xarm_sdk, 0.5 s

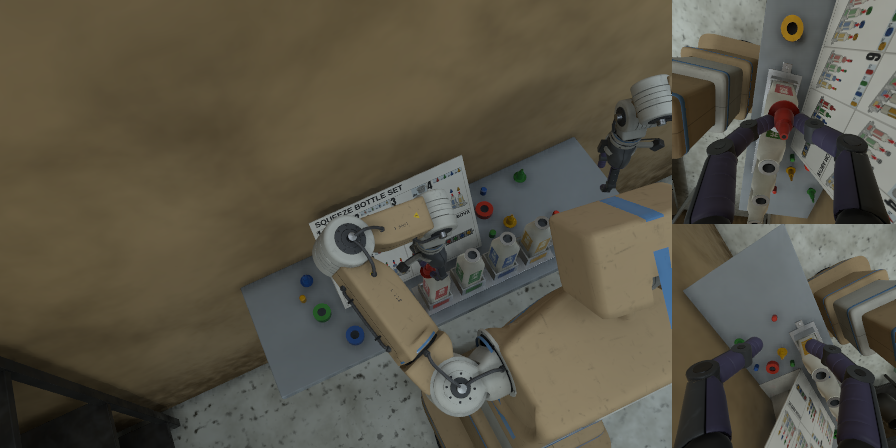R 334 -297 1060, 0 0 -100, -87 50 0, 45, tips 0 -31 146, 0 31 147. L 321 166 1013, 0 1 -100, 96 26 0, 18, tips 0 17 146, 0 -17 147. Base. Camera -113 416 2286, 45 -7 -89, -40 -91 -13
right.set_servo_cartesian([333.7, -297.4, 1060.3, 179.9, 0.1, -120.0])
right.set_gripper_position(301)
right.move_thumb(0.0, -30.6, 146.1)
right.move_index(0.0, 30.6, 147.1)
left.set_servo_cartesian([321.0, 165.7, 1013.1, 179.8, -0.4, 105.2])
left.set_gripper_position(118)
left.move_thumb(0.0, 17.4, 145.8)
left.move_index(0.0, -16.7, 146.6)
base.move(0.0, 0.0, 0.0)

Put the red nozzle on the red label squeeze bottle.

right.set_servo_cartesian([333.8, -297.2, 1060.3, 179.9, 0.1, -120.0])
right.set_gripper_position(299)
right.move_thumb(0.0, -30.1, 146.0)
right.move_index(0.0, 30.7, 147.0)
left.set_servo_cartesian([321.2, 139.8, 1007.9, 180.0, 0.0, 105.2])
left.set_gripper_position(18)
left.move_thumb(0.0, 12.0, 144.0)
left.move_index(0.0, -9.8, 144.3)
base.move(0.0, -0.1, 0.0)
